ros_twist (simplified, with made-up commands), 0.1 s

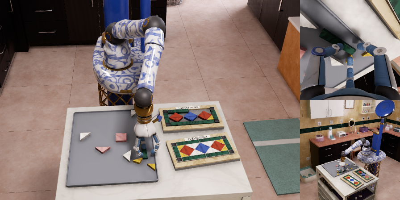R 624 111 855, 14 3 -99, 96 24 15, 41, tips 0 -28 146, 25 15 146, -25 15 146. Base. Camera 1767 32 2001, -79 6 -61, 7 100 1

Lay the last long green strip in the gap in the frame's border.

twist: {linear: {x: 0.000, y: -0.002, z: 0.036}, angular: {x: 0.00, y: 0.01, z: 0.04}}
gripper: {position: 0.044}
thumb: {thumb_x: 0.000, thumb_y: 0.000, thumb_z: 0.000}
index: {index_x: 0.000, index_y: 0.000, index_z: 0.000}
middle: {middle_x: 0.000, middle_y: 0.000, middle_z: 0.000}
cmd_vel: {linear: {x: 0.000, y: 0.000}, angular: {z: 0.00}}
